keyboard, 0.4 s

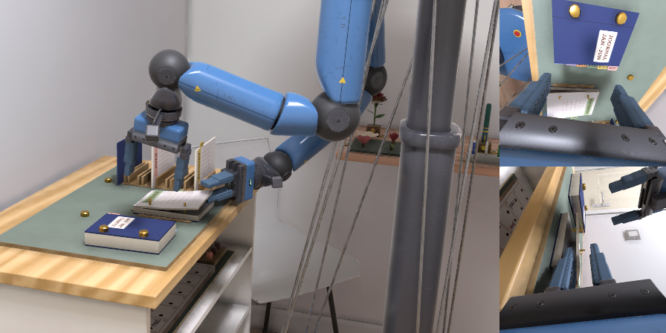R -70 499 1542, -70 8 -70, 2 -99 -13, 25. L -171 420 1378, -14 97 19, -95 -19 25, 94. Base. Camera 1412, 1 27 96, 100 -4 0

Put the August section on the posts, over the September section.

R> d3 w2 z2
